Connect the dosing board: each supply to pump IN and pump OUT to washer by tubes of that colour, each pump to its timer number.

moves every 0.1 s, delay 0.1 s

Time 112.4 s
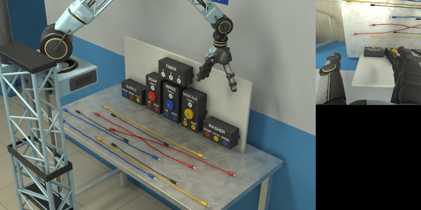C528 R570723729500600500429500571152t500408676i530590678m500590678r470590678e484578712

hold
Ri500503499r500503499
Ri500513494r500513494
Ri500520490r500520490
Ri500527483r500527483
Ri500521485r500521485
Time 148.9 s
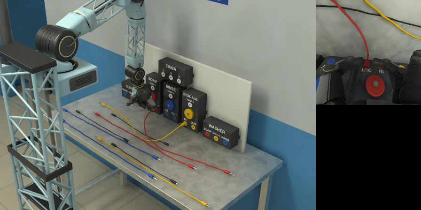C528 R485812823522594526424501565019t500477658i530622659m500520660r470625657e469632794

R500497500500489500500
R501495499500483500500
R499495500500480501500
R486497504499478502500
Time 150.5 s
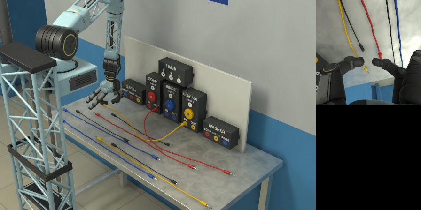C528 R423813843488598513411495454019t500477658i530622659m500520660r470625657e439632811

R461506513497479500500
R477514507498487500500
R492521502
R500516500
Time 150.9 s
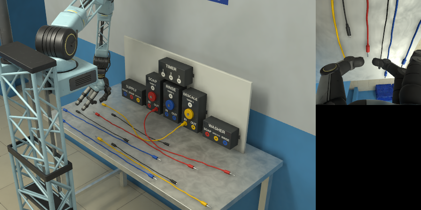C528 R409817847487599505426493433019t500477658i530622659m500520660r470625657e432638816

hold
hold
hold
hold
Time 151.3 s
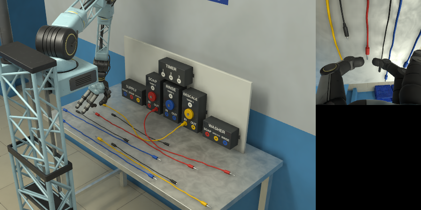C528 R410820847486599505426493433019t500477658i530622659m500520660r470625657e433640816

R502509498500499501500
R502519496
R503527494501498501500
R503528495
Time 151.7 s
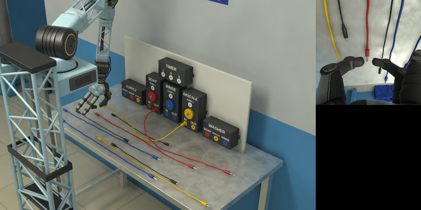C528 R410824846486599505426493433019t500477658i530622659m500520660r470625657e434644816

R502524496
R501518498
R501514499
R500513499500499500500
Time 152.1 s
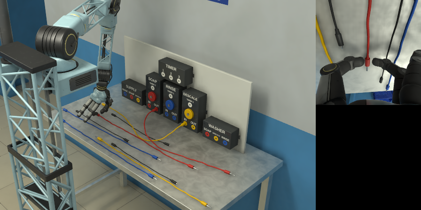C528 R411834845485599506427493432019t500477658i530622659m500520660r470625657e436653817

R500508500
hold
hold
Rt500503501i500502498m500496500
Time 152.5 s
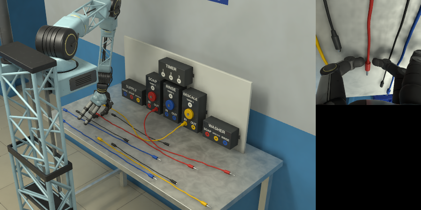C528 R411837845485599506428493431019t500478657i530622659m500520660r470625657e436657817

Rt500504501m500495500
Rt500504501m500495500
Rt500504500m500495499
Rt500504500m500495500
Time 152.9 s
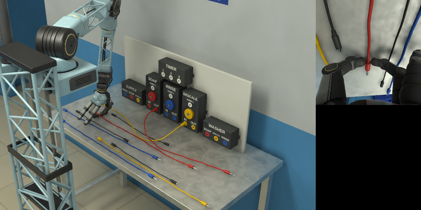C528 R411837845485599506428493431011t500481658i530621660m500516660r470625657e436657817

Rm500495500
Rt500500499m500498499
Rt500504497i500500499m500492494r500495505
Rt500508494i500496503m500486490r500493506
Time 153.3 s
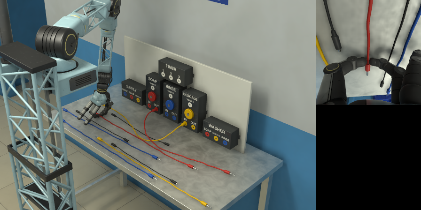C528 R411837844485599505428493431005t500483658i530621660m500511660r470625657e436657817

Rt500508496i500493505m500487493r500493506
R500494500t500504499i500494505m500494498r500492506
R500485500t500505498i500496503m500493497r500492506
R500478500t500507497i500498502m500490495r500492506
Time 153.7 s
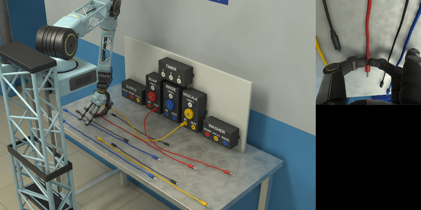C528 R411836845485599505428493431002t500484657i530611668m500510659r470615665e436654817

R500477500t500505498i500498501m500493497r500492505
R500483500i500498501r500492505
R500492500m500492497r500494504
R500498500t500505497m500492496r500493504
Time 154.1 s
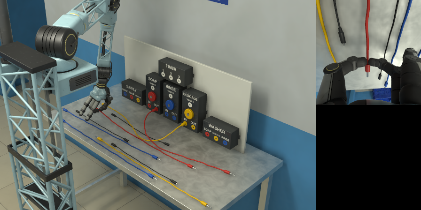C528 R411828844485599506428493431002t500484658i530605672m500510659r470606671e436648816

Rt500506497r500496502
hold
Rr500498501
hold
R500497500500503500500t500508495m500488493
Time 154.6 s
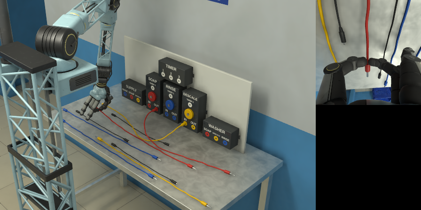C528 R411828844485599505428493431002t500484658i530603673m500509659r470600674e436648816

R500493500500508500500t500510494m500485491
R500488499500513500500t500509495m500486492
R500484499500518500500t500507497i500507496m500490495r500501499
R507483502500521499500t500505498i500509494m500494497r500504497
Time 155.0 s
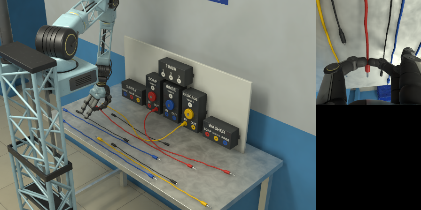C528 R411824844486599508419493442001t500485658i530603673m500509659r470599675e434642816

R519484508499523498500t500503498i500511492m500496498r500509494
R529489513499524498500t500504498i500509493m500495498r500512493
R535494517499525498500i500505496r500511493
R532498514498526498500i500501499r500508495
